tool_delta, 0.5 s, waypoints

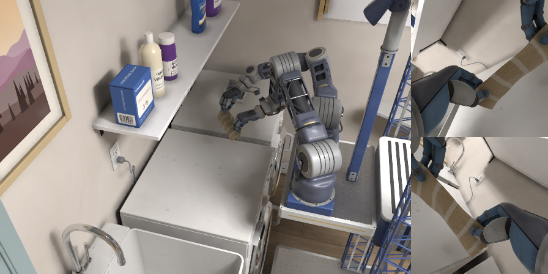R 85 1184 1634, -27 91 -31, -83 -38 -41, 1, tips 13 34 103, 17 48 105, 4 47 104, -11 45 103. L 133 1184 1495, -37 93 6, 90 34 27, 0, tips 14 -36 102, 17 -48 105, 3 -48 105, -11 -44 103. Camera 1377, -1 64 77, 100 1 0

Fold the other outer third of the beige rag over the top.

R493501387497495511499t502514494i499489496m500497498r500499499 L547483403499504511499t501488495i500510496m501504497r500499500
